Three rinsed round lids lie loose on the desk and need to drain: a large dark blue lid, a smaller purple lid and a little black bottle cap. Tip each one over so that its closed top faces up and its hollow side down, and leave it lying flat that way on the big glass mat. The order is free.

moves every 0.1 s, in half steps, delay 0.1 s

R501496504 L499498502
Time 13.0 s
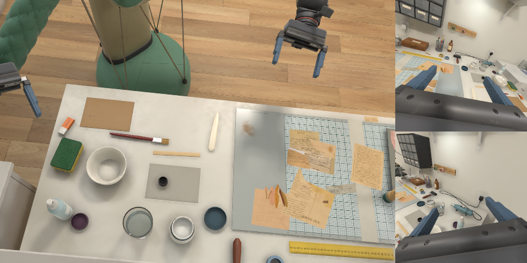C565 R411670327549521415422467447110e340767419 L580690383473522406404489525110e622745538

R501496503
R506496502
R513494498501498498500 L501496504
R523494494502496494500
R534492492502496492500
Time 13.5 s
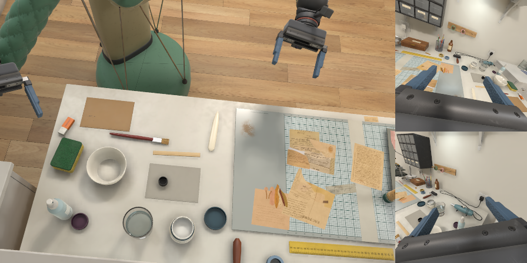C565 R413670326550521416422467446110e340766418 L580690383473522406404488525110e622745538

R543492490503496490500
R554488489505494491500
R560490487505494489500e511482459
R569488488506492487500e512480455
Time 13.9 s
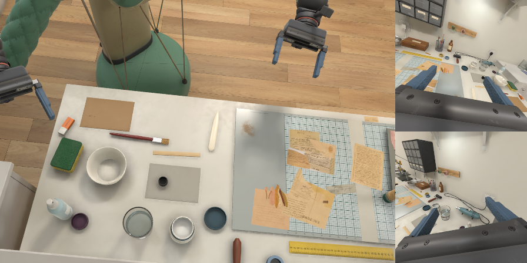C565 R420669324553520417422473444110e343765412 L580690383473522406404488525110e622745538

R577488488506492487500e515480450
R585486489509490486500e520476443
R591488489510490487500e520472441
R595488492510490487500e522468442
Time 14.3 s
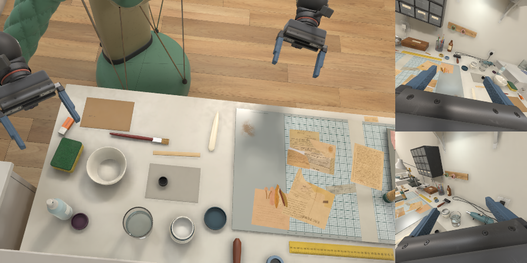C565 R435668321559519421423482438110e346760402 L580690383473522406404488525110e622745538

R602490494510490487500e521464439
R604492497513490485500e521462439
R603494499512492487500e521458439
R604496501514492488500e521452439
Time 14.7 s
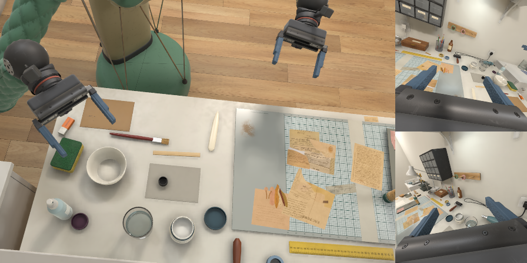C565 R458666318567519428427497432110e350753390 L580690383473522406404488525110e622745538

R602502502514492490500e518450443
R599506504516492490500e515450444
R594510506516494490500e515444446
R588514506517496493500e514442448
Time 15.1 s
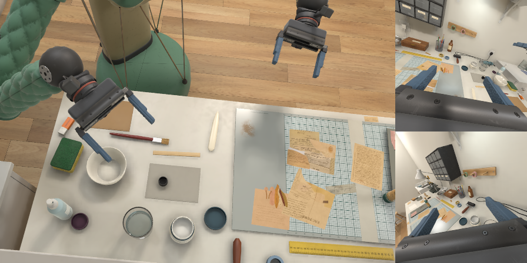C565 R480667318572521434431510428110e353743378 L580690383473522406404488525110e622745538

R582522505517496493500e510442453
R577526503517498493500e509440457
R569532501516500495500e506438460
R561536500516502497500e505438464
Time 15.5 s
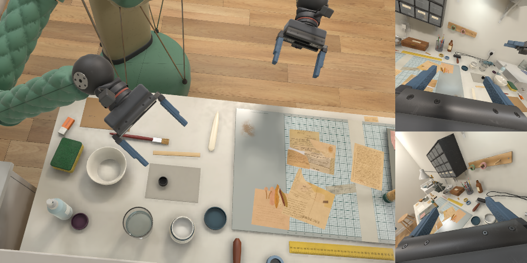C565 R497672318574525438433523429110e355730369 L580690383473522406404488525110e622745538

R547540496516502497500e501446471
R538542493516504497500e498446474
R530544491516504497500e499446477
R523544488515506498500e498450480
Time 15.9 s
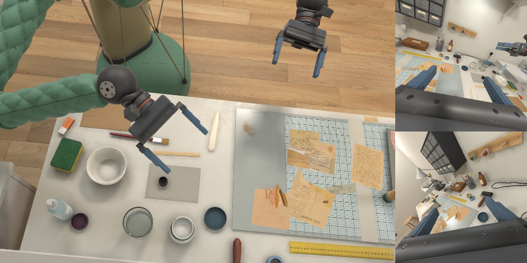C565 R508681316574530439432532434110e354718362 L580690383473522406404488525110e622745538

R515546486513508498500e499452483
R507546483513508498500e493458487
R501546484513508498500e493460489
R495542484511508499500e494464492
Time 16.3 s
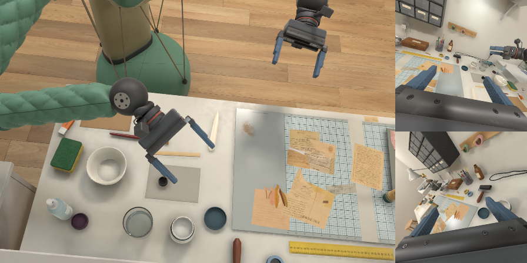C565 R512691313571535439430540441110e352706359 L580690383473522406404488525110e622745538

R491538482511508499500e495470494
R489536482509508499500e493472496
R488532484509508499500e497476495
R487528488507506498500e494484498
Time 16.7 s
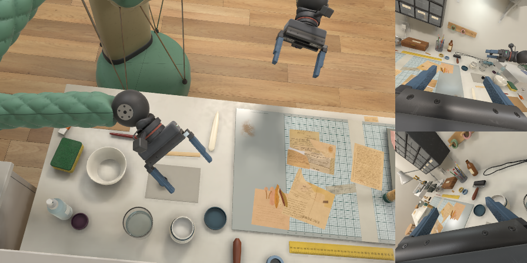C565 R510700308568538437427545449110e349698358 L580690383473522406404489525110e622744539

R485524487506506500500e499486497
R487520490506506500500e503490497
R490514493e505496497
R493510496503504499500e505500497
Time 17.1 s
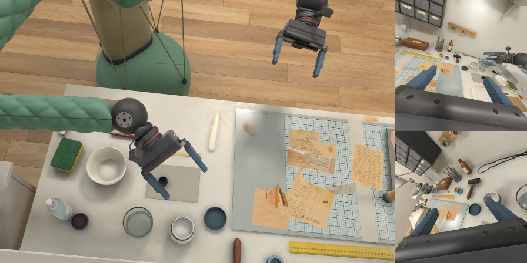C565 R507706305565541436425549455110e347694359 L580690383473522406404488525110e622745538

R494506498e505502497
Re508502496
hold
hold
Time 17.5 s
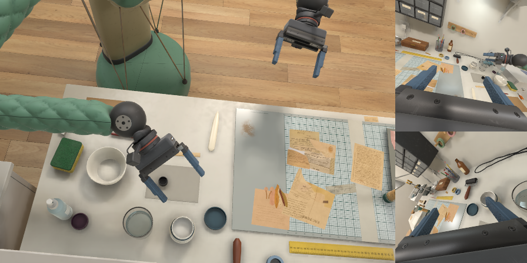C565 R506708304564541436425550457110e346693359 L580690383473522406404488525110e622744539

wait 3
R501494504
R500492506
hold
hold
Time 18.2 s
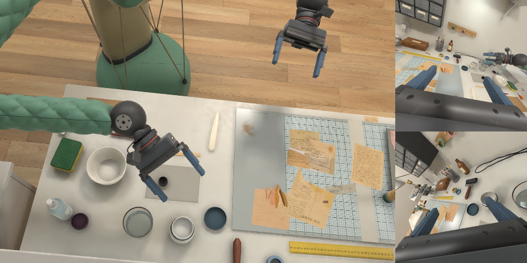C565 R506708304564541436425550457110e346692359 L580690383473522406404488525110e622744538

hold
R518508495500500508500 L498498499498498508500
R539520489498500514495 L497500495495494517495
R557532484498500520500 L497502491493492523500
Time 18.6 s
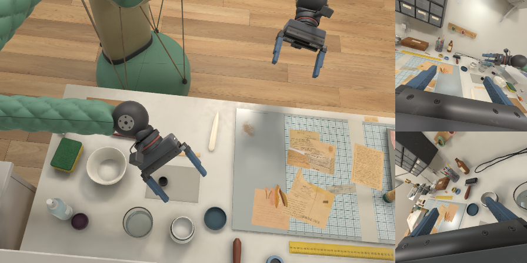C565 R509709304563544436423547456110e348693358 L580690383474520406404485524110e621745538

R563538480497500524484 L495502488492492527486
R567542479495500528500 L493500483490490531500
R567550481495502530489e601532464 L488500477490486531491
R557556484495502530500 L485500468487482527500
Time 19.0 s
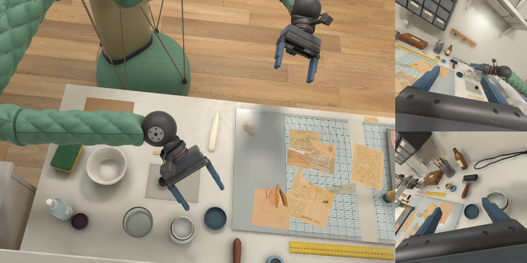C565 R522718299555553435416531455084e365701351 L579691379477510403407467519087e613756535

R546564487497502530494 L481500461486480525495
R523574493497500530500 L478502456485478522500
R509578499495500530500 L477500453485478521500
R499570502497500524500 L478500457487480515500
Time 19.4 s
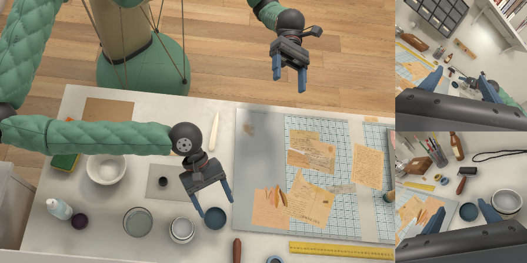C565 R530733296541561433411511455077e381706347 L575692370490497400412453510082e593772522

R497552501498502518500e530514497 L485498468490482512500e405542443
R499528504498502512500e522506496 L491498482e444522466
R501508504 L497498495497496503500e477508487
hold
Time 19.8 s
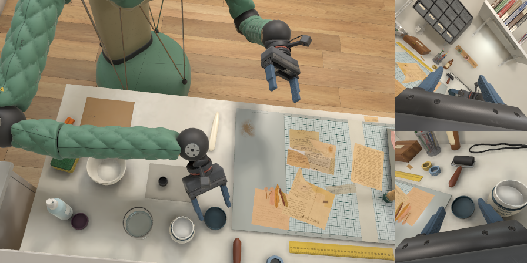C565 R530743296534565432410500456077e386709346 L572692364501491400415447504082e573782511

L501496504
hold
hold
R499496502
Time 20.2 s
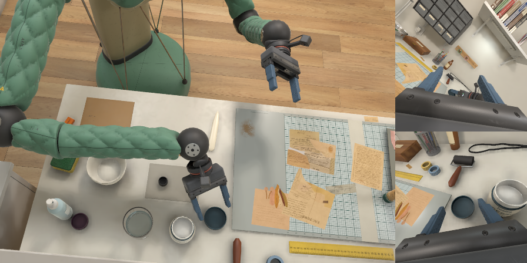C565 R529744296533565431410500456077e386709346 L572692364501491400415447504082e572782511

R500496500 L501494504
hold
R499496502
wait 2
R506512494
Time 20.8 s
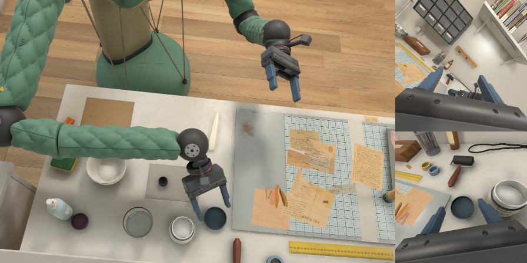C565 R529744296533565432410500456077e385709346 L572692364501491400415447504082e572782511

R510528487500498500500
R511534485
R508524488
R504514495499500497500 L499496504
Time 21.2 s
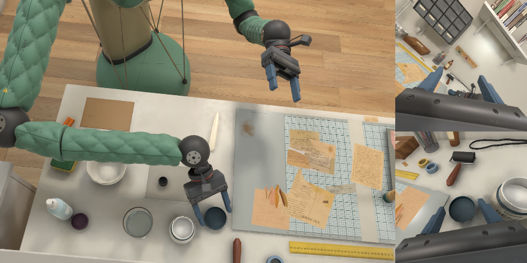C565 R531749293534565432411500455077e387711346 L572692364501491400415447504082e572782511

R502508501
R499504502
hold
hold
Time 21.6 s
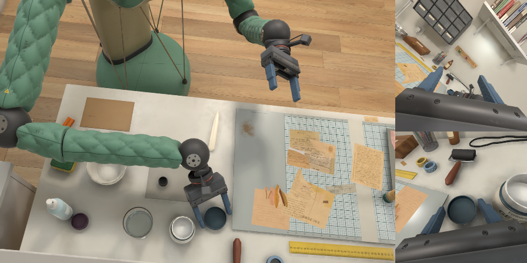C565 R531752292535564432411501455077e387712347 L572692365501491400415447504082e572782511

R501496503500500500485
hold
R499494502
hold
R499494504
